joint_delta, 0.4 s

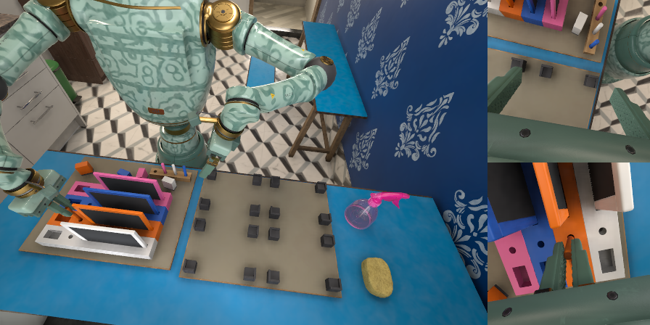R joints 73 27 -76 76 107 -95 -16, 542 -128 113, -1 20 -98, 100 0 -1, 9. L joints 65 71 -60 122 126 -93 -14, 385 246 231, 0 -41 -91, -100 -1 0, 110. Torso joints 367. Base. Camera 775 354 724, -62 -1 -79, -10 99 7

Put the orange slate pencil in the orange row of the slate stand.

R471488501471466532467499 B500500500
